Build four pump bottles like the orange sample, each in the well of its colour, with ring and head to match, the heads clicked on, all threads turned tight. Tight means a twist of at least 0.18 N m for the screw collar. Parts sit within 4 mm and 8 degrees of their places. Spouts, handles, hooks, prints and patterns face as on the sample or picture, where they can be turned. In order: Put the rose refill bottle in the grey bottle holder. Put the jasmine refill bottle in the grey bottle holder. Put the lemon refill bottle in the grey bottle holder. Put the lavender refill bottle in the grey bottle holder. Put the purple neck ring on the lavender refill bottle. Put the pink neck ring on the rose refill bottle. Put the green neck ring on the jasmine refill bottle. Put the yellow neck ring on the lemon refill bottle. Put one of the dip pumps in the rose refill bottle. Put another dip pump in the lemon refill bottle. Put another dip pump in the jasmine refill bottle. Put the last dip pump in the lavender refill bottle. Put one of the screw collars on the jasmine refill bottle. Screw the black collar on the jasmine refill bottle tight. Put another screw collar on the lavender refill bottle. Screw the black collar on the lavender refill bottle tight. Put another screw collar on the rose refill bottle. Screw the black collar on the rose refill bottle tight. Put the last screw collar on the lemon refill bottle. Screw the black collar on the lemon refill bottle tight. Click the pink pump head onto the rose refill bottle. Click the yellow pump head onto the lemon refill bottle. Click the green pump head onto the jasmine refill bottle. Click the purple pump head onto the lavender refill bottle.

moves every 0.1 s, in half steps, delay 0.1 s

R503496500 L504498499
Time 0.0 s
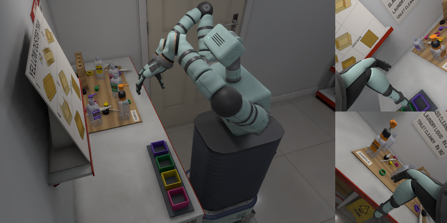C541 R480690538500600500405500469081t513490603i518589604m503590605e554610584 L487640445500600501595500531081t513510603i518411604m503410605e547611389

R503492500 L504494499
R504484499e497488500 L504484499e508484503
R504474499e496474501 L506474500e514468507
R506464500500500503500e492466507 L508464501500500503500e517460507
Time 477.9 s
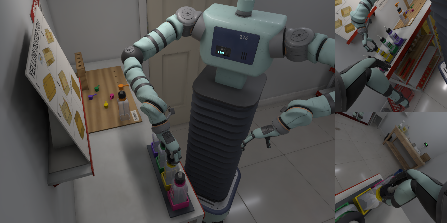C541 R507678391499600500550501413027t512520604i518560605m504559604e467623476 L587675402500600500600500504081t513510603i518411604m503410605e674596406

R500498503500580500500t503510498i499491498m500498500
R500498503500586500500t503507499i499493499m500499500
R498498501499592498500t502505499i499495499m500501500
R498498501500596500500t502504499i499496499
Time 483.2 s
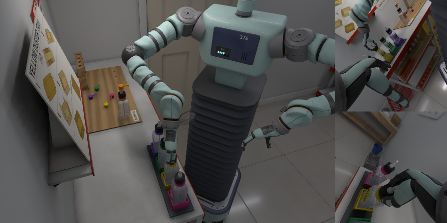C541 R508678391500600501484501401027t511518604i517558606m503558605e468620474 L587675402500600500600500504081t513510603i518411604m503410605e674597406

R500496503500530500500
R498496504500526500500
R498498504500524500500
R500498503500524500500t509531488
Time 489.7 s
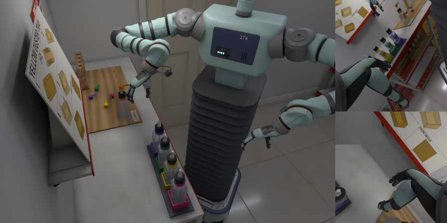C541 R474652448500600499411500455056t512506604i518574606m504574606e450618518 L587675402500600500600500504081t513510603i518411604m503410605e674597406

R446508593501506502500e510456627
R449510590e522434622
R450510586501504502500
R460510570e535392576
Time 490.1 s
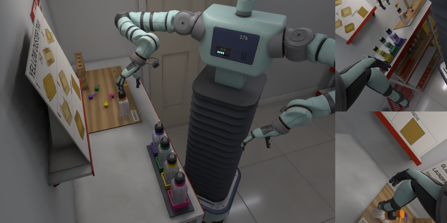C541 R462654468500600499409500458056t512506604i518574606m504574606e453608547 L587675402500600500600500504081t513510603i518411604m503410605e674597406

R473510551e529436554
R479510543e526510554
R474510546502502499500e529558570
R463516564500504500500e547586584
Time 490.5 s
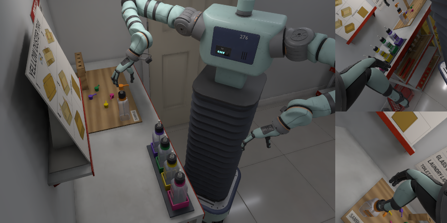C541 R455656480500600500409500458056t512506604i518574606m504574606e459596562 L587675402500600500600500504081t513510603i518411604m503410605e674597406

R453520581500506500500e565588589
R450528592e581584586
R451532590501504502500e582568572
R453536586501506502500
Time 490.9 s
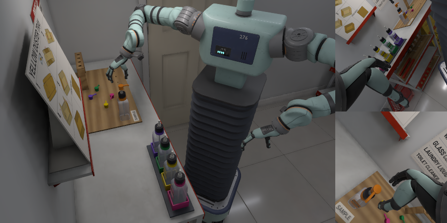C541 R445662497501600500408501461056t512506604i518574606m504574606e474615581 L587675402500600500600500504081t513510603i518411604m503410605e674597406

R453540581
R454548578500504503500
R455554576500506503500
R458560571500506500500
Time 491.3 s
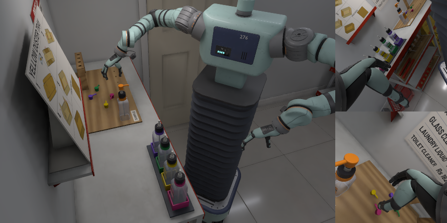C541 R434671516500600500407500464056t512506604i518574606m504574606e489624591 L587675402500600500600500504081t513510603i518411604m503410605e674597406

R463568564500504500500
R468578555501506502500
R476582542501506502500
R487572525501504502500
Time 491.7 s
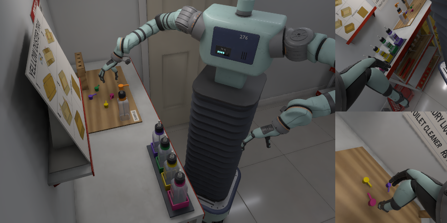C541 R426687530500600500405500468056t512506604i518574606m504574606e497631593 L587675402500600500600500504081t513510603i518411604m503410605e674597406

R495554510500504500500
R498530501
R500508500
hold
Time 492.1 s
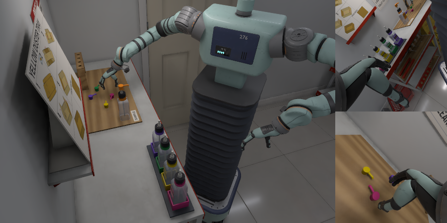C541 R424700534500600500405500470056t512506604i518574606m504574606e499638590 L587675402500600500600500504081t513510603i518411604m503410605e674597406

hold
hold
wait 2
R502496496
hold
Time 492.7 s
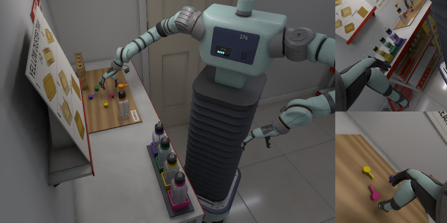C541 R424700534500600500405500470056t512506604i518574606m504574606e499638590 L587675402500600500600500504081t513510603i518411604m503410605e674597406

R502498499
hold
hold
R503516500500498500500t501506500i500497500m500496500
R503534500501496502500i500496500m500495500
